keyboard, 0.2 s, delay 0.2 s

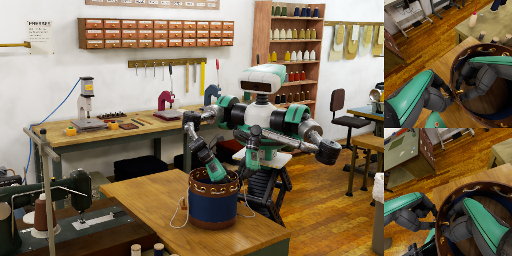R 188 672 1692, 62 58 53, 22 52 -82, 7, tips 15 31 125, 16 62 125, 6 44 75, -10 40 66, -21 39 60. L 223 670 1700, -45 86 22, -27 -37 89, 0, tips 15 -36 124, 16 -55 126, 7 -45 63, -10 -43 56, -22 -42 51. Base. Camera 1708, 0 25 97, 100 -2 0

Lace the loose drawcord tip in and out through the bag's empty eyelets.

R> x7 thumb 0 4 0 index 1 -4 1
